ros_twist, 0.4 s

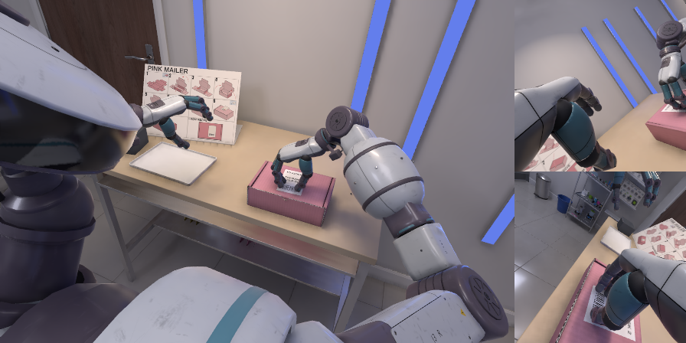R 748 -80 896, 0 3 -100, 1 100 3, 31, tips 21 33 153, 30 84 155, 6 84 155. L 709 217 1027, 59 -28 -76, -68 34 -65, 86, tips 21 -4 153, 29 -111 155, 6 -111 154. Base. Camera 43 -249 1445, 76 30 -58, 39 -92 4

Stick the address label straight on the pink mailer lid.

right_twist: {linear: {x: -0.003, y: -0.025, z: 0.095}, angular: {x: 0.01, y: 0.00, z: -0.01}}
right_gripper: {position: 0.045}
right_thumb: {thumb_x: 0.000, thumb_y: -0.018, thumb_z: 0.000}
right_index: {index_x: 0.000, index_y: 0.018, index_z: 0.001}
right_middle: {middle_x: 0.000, middle_y: 0.016, middle_z: 0.000}
left_twist: {linear: {x: 0.000, y: 0.000, z: 0.000}, angular: {x: 0.00, y: 0.00, z: 0.00}}
left_gripper: {position: 0.086}
left_thumb: {thumb_x: 0.000, thumb_y: 0.000, thumb_z: 0.000}
left_index: {index_x: 0.000, index_y: 0.000, index_z: 0.000}
left_middle: {middle_x: 0.000, middle_y: 0.000, middle_z: 0.000}
cmd_vel: {linear: {x: 0.000, y: 0.000}, angular: {z: 0.000}}
